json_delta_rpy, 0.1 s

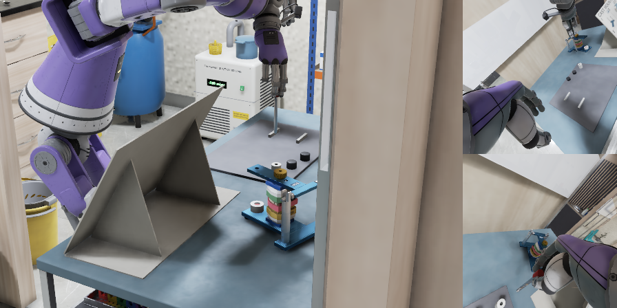R 487 -205 239, 0 -1 -100, 26 -97 1, 8, tips 15 36 124, 24 58 125, 6 59 125, -10 42 56. L 448 266 292, 0 0 -100, -71 71 0, 39, tips 15 -20 124, 24 -73 125, 7 -74 126, -10 -41 66. Base. Camera 647 -1857 798, -15 90 -40, 99 16 0

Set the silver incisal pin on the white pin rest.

{"right": {"position": {"x": -2.3, "y": -22.3, "z": 3.5}, "rotation": {"roll": -0.2, "pitch": 0.0, "yaw": -1.2}, "grip": 0.00, "thumb": {"thumb_x": -0.4, "thumb_y": -2.2, "thumb_z": 0.9}, "middle": {"middle_x": 0.1, "middle_y": 1.1, "middle_z": -0.2}}}
